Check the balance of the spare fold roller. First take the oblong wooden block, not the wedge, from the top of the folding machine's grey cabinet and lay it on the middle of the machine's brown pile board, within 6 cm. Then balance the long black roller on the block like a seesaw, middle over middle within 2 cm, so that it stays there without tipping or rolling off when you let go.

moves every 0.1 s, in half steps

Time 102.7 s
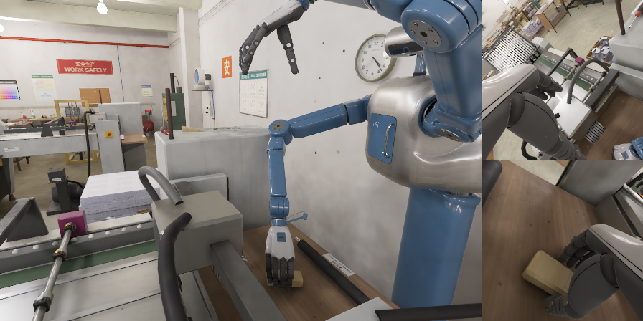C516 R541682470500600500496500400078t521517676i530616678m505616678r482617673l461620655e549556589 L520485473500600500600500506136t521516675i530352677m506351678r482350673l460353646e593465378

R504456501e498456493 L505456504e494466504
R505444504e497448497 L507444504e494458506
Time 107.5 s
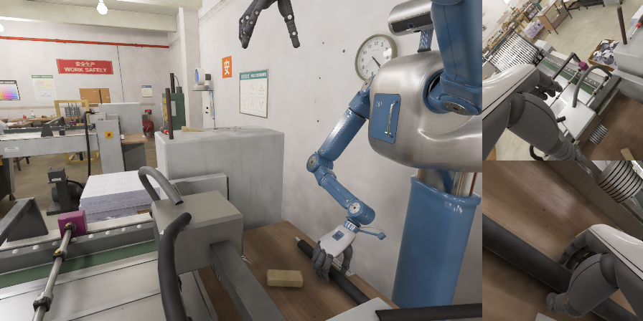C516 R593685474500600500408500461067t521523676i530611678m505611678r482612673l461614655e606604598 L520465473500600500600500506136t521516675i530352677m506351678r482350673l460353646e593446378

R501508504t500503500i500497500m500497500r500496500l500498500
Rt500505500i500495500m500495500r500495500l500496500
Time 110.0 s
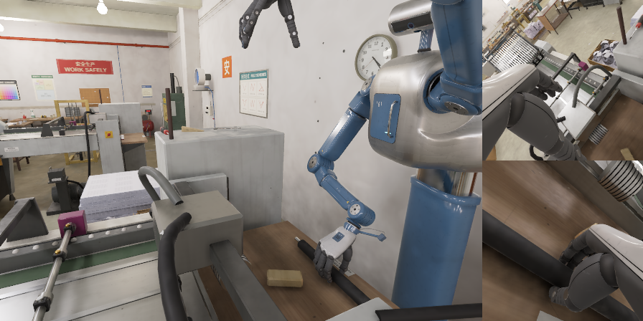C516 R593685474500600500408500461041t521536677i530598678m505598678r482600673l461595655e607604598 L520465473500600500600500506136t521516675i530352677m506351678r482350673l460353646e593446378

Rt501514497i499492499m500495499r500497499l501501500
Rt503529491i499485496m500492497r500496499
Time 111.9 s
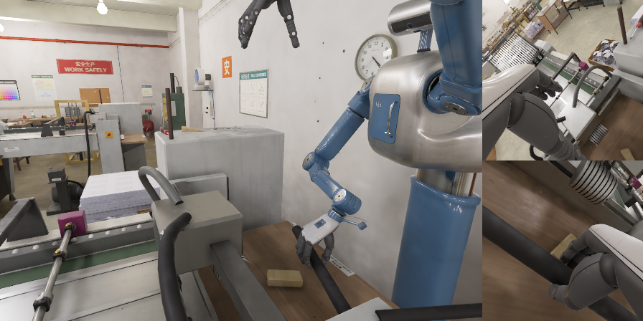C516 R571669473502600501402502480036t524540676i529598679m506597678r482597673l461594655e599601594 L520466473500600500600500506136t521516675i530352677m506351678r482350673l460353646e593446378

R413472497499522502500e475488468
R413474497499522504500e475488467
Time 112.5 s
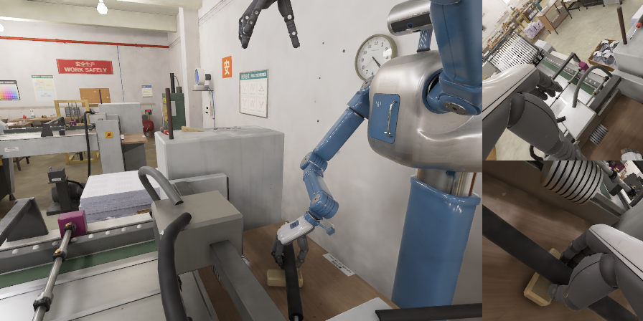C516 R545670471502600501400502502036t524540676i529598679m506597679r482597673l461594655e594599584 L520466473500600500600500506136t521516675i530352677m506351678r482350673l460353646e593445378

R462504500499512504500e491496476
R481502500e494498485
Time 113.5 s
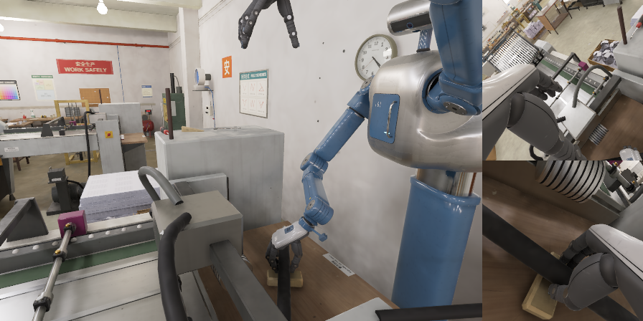C516 R541674470501600501400501505036t524540676i529598679m506597679r482597673l461594655e594599581 L520466473500600500600500506136t521516675i530352677m506351678r482350673l460353646e593445378

R503492499
R504492501
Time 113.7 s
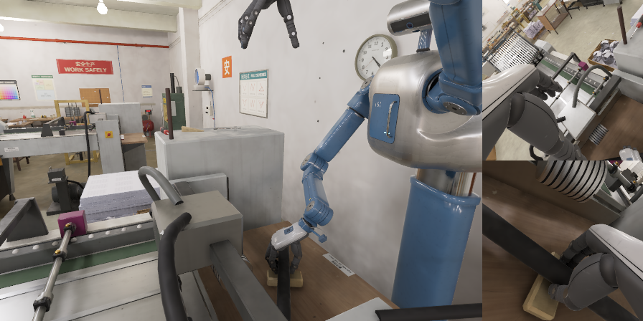C516 R540675470501600501400501506036t524540676i529598679m506597679r482597673l461594655e594599580 L520466473500600500600500506136t521516675i530352677m506351678r482350673l460353646e593445378

R506494502
R503498503
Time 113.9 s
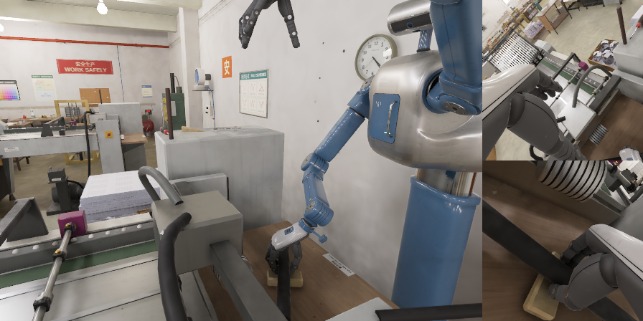C516 R540675470500600500400500506036t524540676i529598679m506597679r482597673l461594655e594599580 L520465473500600500600500506136t521516675i530352677m506351678r482350673l460353646e593445378

R504500501e496498492
R503482503500500500500e497498495
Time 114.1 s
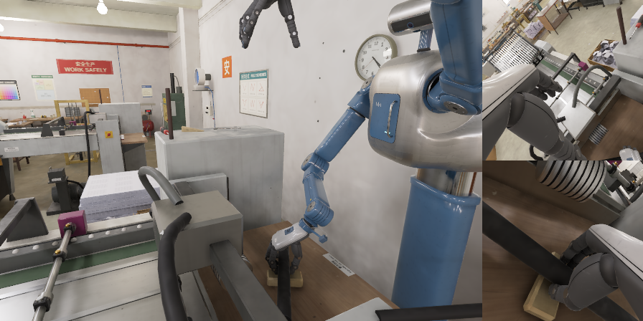C516 R540675470500600500400500506036t524540676i529598678m506597679r482597673l461594655e594599580 L521465473500600500600500506136t521516675i530352677m506351678r482350673l460353646e593445378

Re497498497
hold
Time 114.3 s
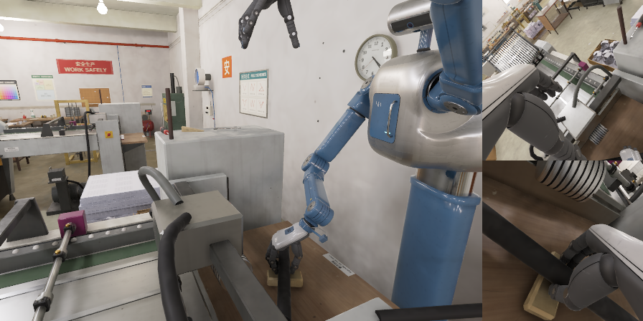C516 R541675470500600500400500506036t524540676i529598678m506597679r482597673l461594655e595600580 L520466473500600500600500506136t521516675i530352677m506351678r482350673l460353646e593446378

hold
hold
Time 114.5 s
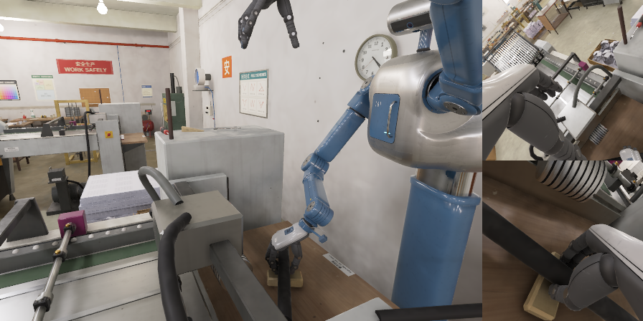C516 R540675470500600500400500506036t524540676i529598678m506597679r482597673l461594655e595600580 L520466472500600500600500506136t521516675i530352677m506351678r482350673l460353646e593446378

R503482503
R503484503500500500500
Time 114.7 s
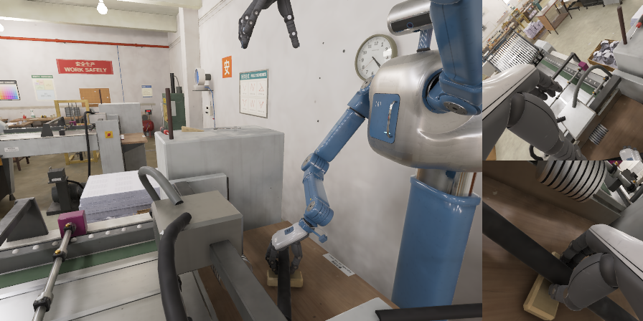C516 R541675470500600500400500506036t524540676i529598678m506597679r482597673l461594655e595600580 L520466473500600500600500506136t521516675i530352677m506351678r482350673l460353646e593445378

R503486503
R503490503
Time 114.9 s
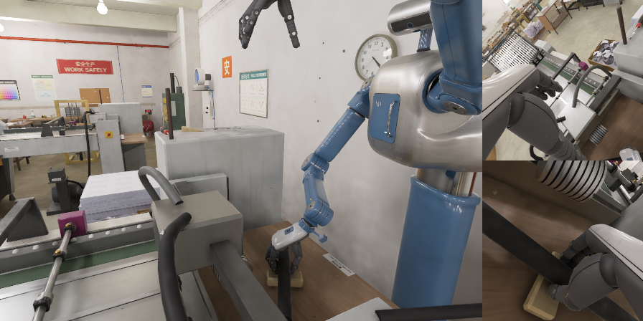C516 R541675470501600500400501506036t524540676i529598678m506597679r482597673l461594655e595600580 L520465473500600500600500506136t521516675i530352677m506351678r482350673l460353646e593445378

R504492501
R503508503t501526492i500485496m500492497r500496499
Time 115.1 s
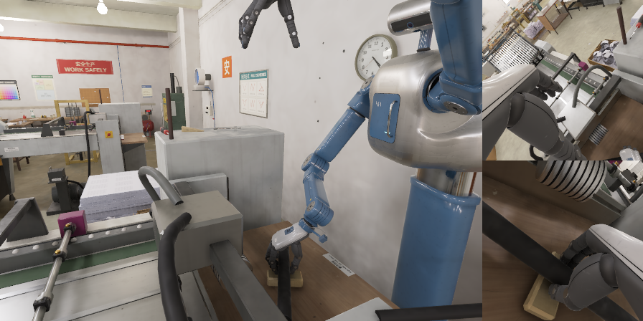C516 R541675470500600500400500506036t524540676i529597678m506597679r482597673l461594655e595600580 L520466473500600500600500506136t521516675i530352677m506351678r482350673l460353646e593445378

R503510503t500508498i500496499m500498499r500499500
R505508504t500499500i500501500m500501500r500501500
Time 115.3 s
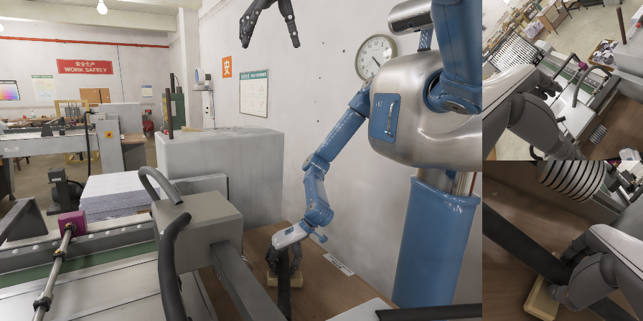C516 R540676470499600500400499506037t524538677i529598678m506597678r482597673l461594655e595600580 L521465473500600500600500506136t521516675i530352677m506351678r482350673l460353646e593445378

Rl500501500
Ri500501500m500501500r500502500l500502500
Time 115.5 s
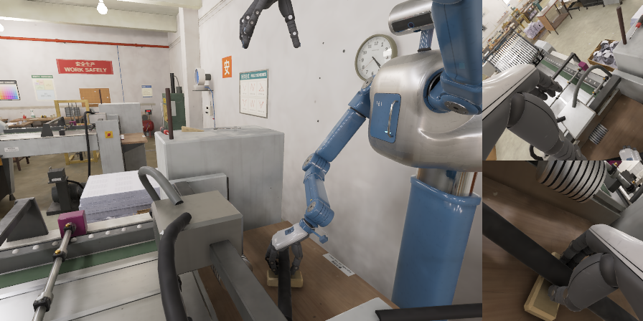C516 R540675469500600500400500506039t524537677i529598678m506598678r482598673l461594655e595600580 L521465473500600500600500506136t521516675i530352677m506351678r482350673l460353646e593446378

Rt500500499i500502500m500502500r500502500
Rt500498499i500505500m500504500r500504500l500504500
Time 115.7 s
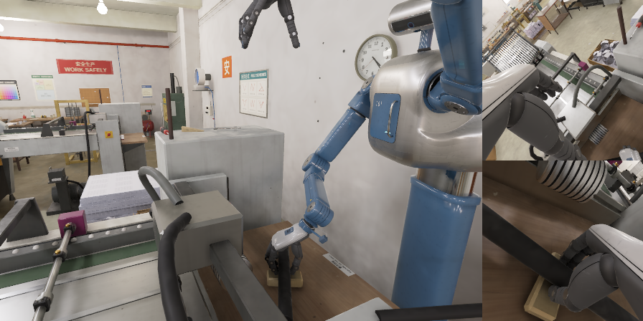C516 R540676469500600500400500506040t523537677i529598678m506598678r482599673l461595655e595600580 L520466473500600500600500506136t521516675i530352677m506351678r482350673l460353646e593446378

Rt500493500i501509501m500508500r500506500l500509500
Rt499488500i501513501m500512500r500508500l500513500
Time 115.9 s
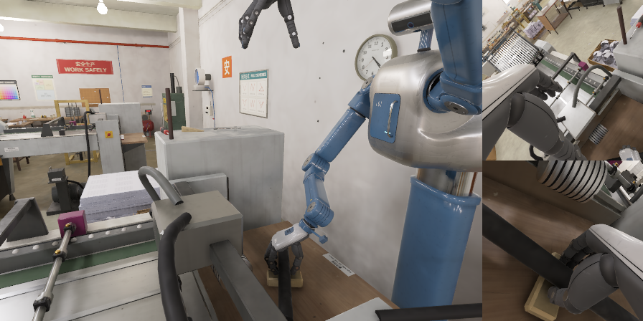C516 R540676469500600500400500505049t523532676i529602678m506604678r482604673l461602655e595600580 L520466473500600500600500506136t521516675i530352677m506351678r482350673l460353646e593446378

Rt498490500i501515500m500513499r500508500l500512500
Ri501513499m500505499r500504500
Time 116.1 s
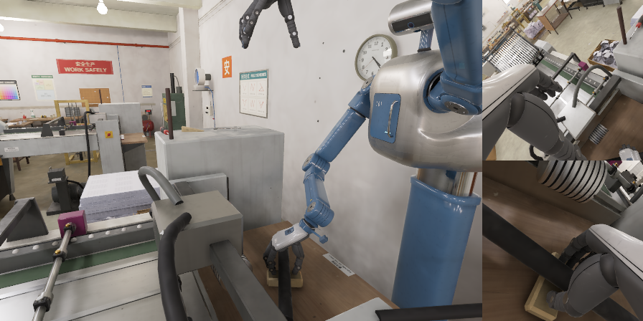C516 R540676469500600500400500505065t522525676i530611678m506612678r482609673l461610655e595600580 L521466473500600500600500506136t521516675i530352677m506351678r482350673l460353646e593446378

Rt499499501m500498500
Ri500504500
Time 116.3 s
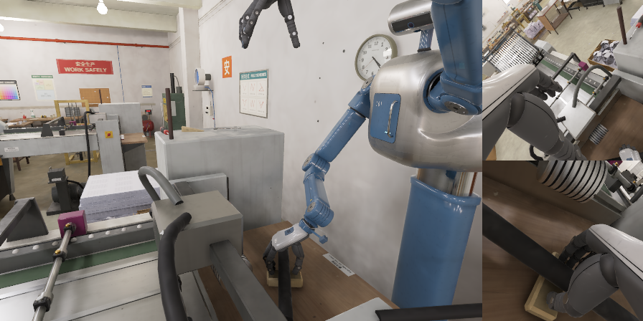C516 R540676469500600500400500505067t522525677i530616677m506610678r482609673l461611655e595600580 L520466473500600500600500506136t521516675i530352677m506351678r482350673l460353646e593446378

Ri500497501m500499501
Ri500495501m500499500
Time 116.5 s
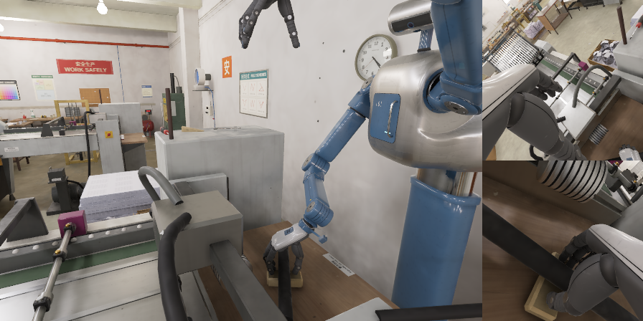C516 R540676469500600500400500505067t522524677i530616678m506609678r482609673l461611655e595600580 L520466473500600500600500506136t521516675i530352677m506351678r482350673l460353646e593446378

Rm500499500
Ri500495500
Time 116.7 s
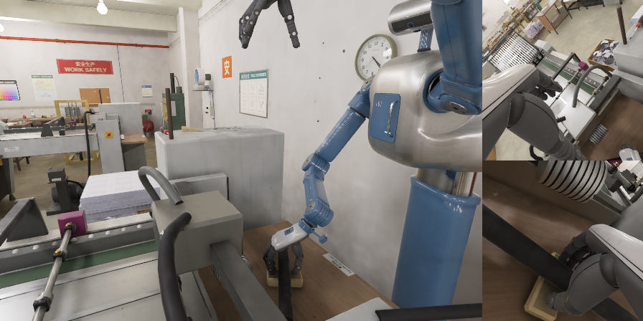C516 R540675469500600500400500505066t522524677i530614678m506609678r482609673l461611655e595600580 L520466473500600500600500506136t521516675i530352677m506351678r482350673l460353646e593446378

Rt500499500m500501500r500501500l500502500
R506500508t500494499i499500500m500505500r500505500l500506500
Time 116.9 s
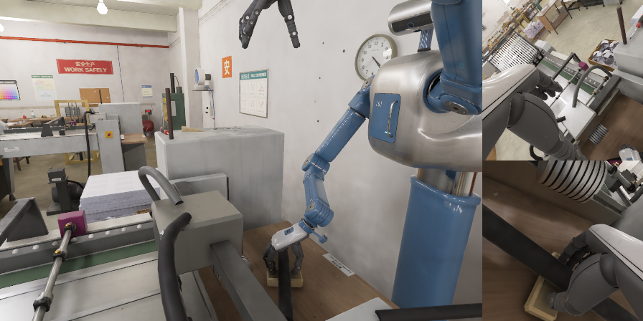C516 R540675469500600500400500505065t522524677i530612678m506609678r482609673l461612655e595600580 L520466473500600500600500506136t521516675i530352677m506351678r482350673l460353646e593446378

R506486508t500490499i499505500m500509500r500508500l500506500
R504464506503500499500t500488500i500509500m500510500r500510500l500507501e483490501
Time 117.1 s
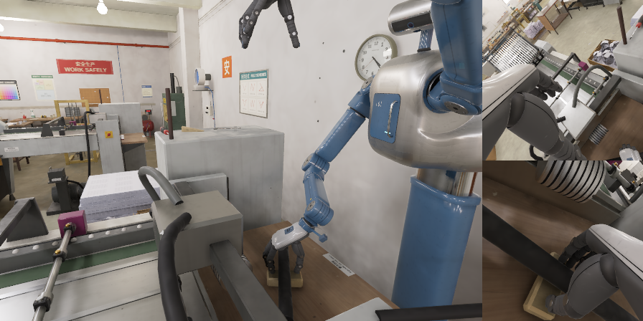C516 R540674470500600500400500506077t521517676i529615678m506615678r482616673l461617655e595600580 L520466473500600500600500506136t521516675i530352677m506351678r482350673l460353646e593446378

R503442503t500490500i500511500m500511500r501511500l500508501e477484501
R501426503t500490500i500511500m500511500r501511500l500511499e474482502
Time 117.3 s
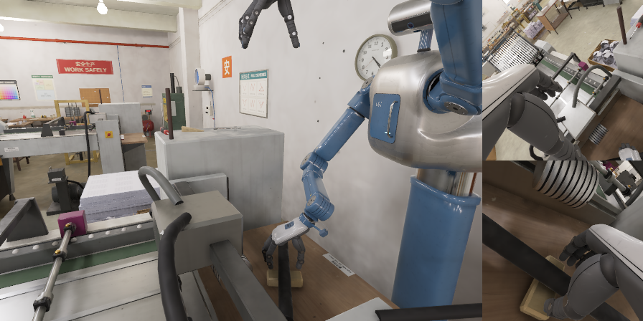C516 R540667470500600501400500506091t521510677i530623678m506622678r482623673l461624656e593598581 L520466473500600500600500506136t521516675i530352677m506351678r482350673l460353646e593446378

R504420501501500498500t500490500i500510500m500511500r500511500l500510497e477482501
R504418501t500492500i500508500m500508500r500508500l500508497e477482499
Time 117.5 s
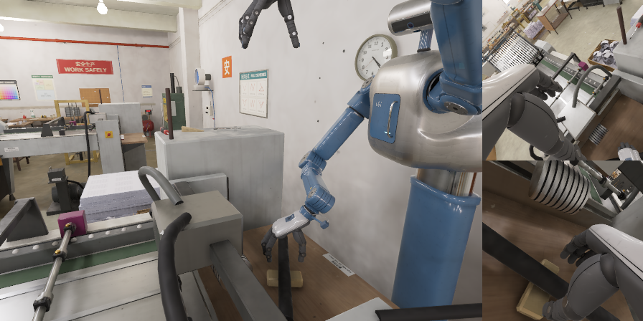C516 R541659470500600500400500506104t521504677i530629678m506630678r482630673l462629654e591597581 L520466473500600500600500506136t521516675i530352677m506351678r482350673l460353646e593446378

R502420501l499506498e476482496
R501434503e480484496
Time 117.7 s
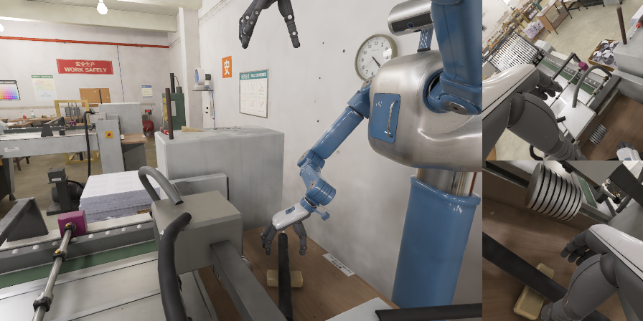C516 R541652470500600500400500506110t521501677i530632678m506632678r482633673l461633653e589595582 L520466473500600500600500506136t521516675i530352677m506351678r482350673l460353646e593446378

R501452503e483488494
R501470503
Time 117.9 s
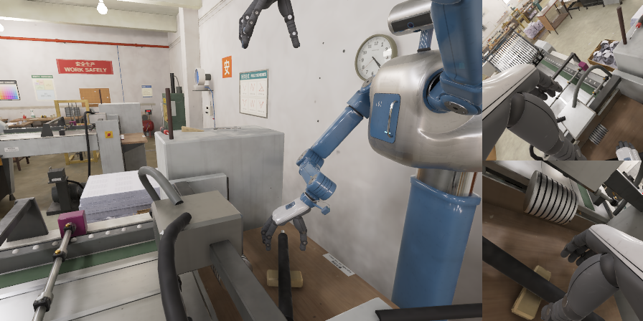C516 R540647470500600501400500506110t521501677i530632678m506632678r482633673l461634652e588594581 L520466473500600500600500506136t521516675i530352677m506351678r482350673l460353646e593446378

hold
R503496503
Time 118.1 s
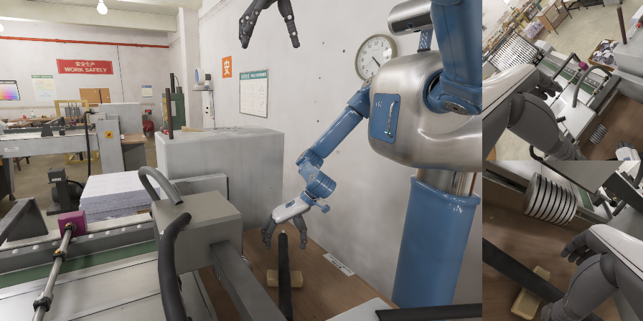C516 R540647470501600501400501506110t521501677i530632678m506632678r482633673l461634652e587594581 L520466473500600500600500506136t521516675i530352677m506351678r482350673l460353646e593446378

hold
hold
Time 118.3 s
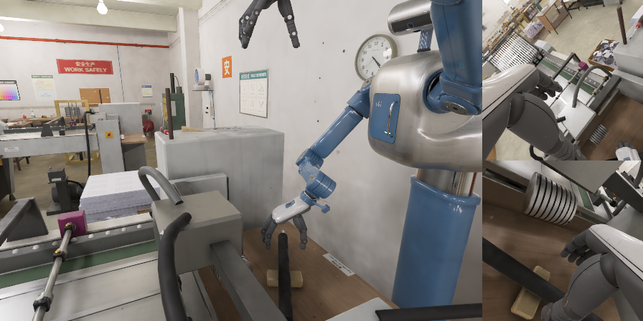C516 R540647470501600501400501506110t521501677i530632678m506632678r482633673l461634652e587594581 L520466473500600500600500506136t521516675i530352677m506351678r482350673l460353646e593446378

hold
hold
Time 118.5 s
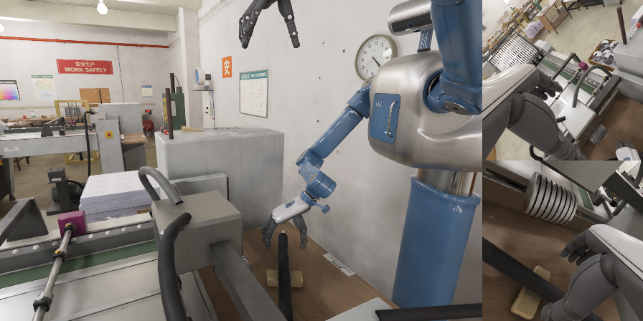C516 R540647470501600501400501506110t521501677i530632678m506632678r482633673l461634652e587594581 L520465473500600500600500506136t521516675i530352677m506351678r482350673l460353646e593446378

hold
hold
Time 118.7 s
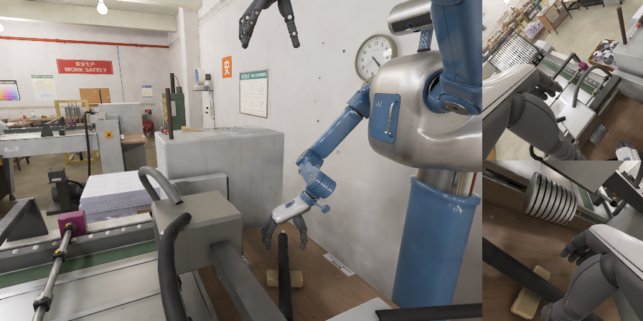C516 R540647470501600501400501506110t521501677i530632678m506632678r482633673l461634652e587594581 L520465473500600500600500506136t521516675i530352677m506351678r482350673l460353646e593446378

done
